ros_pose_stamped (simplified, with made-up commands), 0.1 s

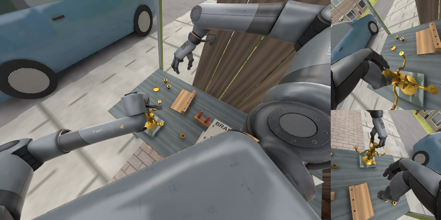R 539 -314 346, -7 -13 -99, 17 98 -14, 46, tips 17 15 124, 26 78 125, 6 78 125, -13 40 67. L 446 -56 242, 0 1 -100, -95 31 0, 24, tips 17 -27 123, 25 -68 125, 6 -68 124, -13 -40 63. Base. Head -23 59. Camera 112 -27 750, 47 -20 -86, -39 -92 0
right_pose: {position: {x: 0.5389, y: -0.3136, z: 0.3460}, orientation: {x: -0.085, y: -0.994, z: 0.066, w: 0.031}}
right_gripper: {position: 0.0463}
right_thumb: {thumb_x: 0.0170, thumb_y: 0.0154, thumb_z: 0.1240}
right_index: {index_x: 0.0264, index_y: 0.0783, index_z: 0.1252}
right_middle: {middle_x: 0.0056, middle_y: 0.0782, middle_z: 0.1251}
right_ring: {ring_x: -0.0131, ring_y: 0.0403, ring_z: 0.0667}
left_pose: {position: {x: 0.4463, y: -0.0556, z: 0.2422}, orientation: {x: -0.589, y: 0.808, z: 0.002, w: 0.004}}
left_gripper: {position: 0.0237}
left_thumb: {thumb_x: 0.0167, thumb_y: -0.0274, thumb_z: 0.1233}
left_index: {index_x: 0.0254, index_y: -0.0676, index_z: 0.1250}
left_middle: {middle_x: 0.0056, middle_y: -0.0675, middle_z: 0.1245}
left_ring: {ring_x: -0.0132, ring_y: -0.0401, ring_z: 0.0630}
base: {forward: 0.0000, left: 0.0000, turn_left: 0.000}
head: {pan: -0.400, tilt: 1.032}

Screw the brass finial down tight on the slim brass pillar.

right_pose: {position: {x: 0.5390, y: -0.3134, z: 0.3460}, orientation: {x: -0.085, y: -0.994, z: 0.067, w: 0.031}}
right_gripper: {position: 0.0462}
right_thumb: {thumb_x: 0.0169, thumb_y: 0.0157, thumb_z: 0.1240}
right_index: {index_x: 0.0266, index_y: 0.0785, index_z: 0.1252}
right_middle: {middle_x: 0.0056, middle_y: 0.0779, middle_z: 0.1250}
right_ring: {ring_x: -0.0131, ring_y: 0.0402, ring_z: 0.0668}
left_pose: {position: {x: 0.4461, y: -0.0546, z: 0.2411}, orientation: {x: -0.394, y: 0.919, z: 0.003, w: -0.002}}
left_gripper: {position: 0.0087}
left_thumb: {thumb_x: 0.0177, thumb_y: -0.0359, thumb_z: 0.1215}
left_index: {index_x: 0.0249, index_y: -0.0623, index_z: 0.1240}
left_middle: {middle_x: 0.0056, middle_y: -0.0648, middle_z: 0.1237}
left_ring: {ring_x: -0.0132, ring_y: -0.0400, ring_z: 0.0608}
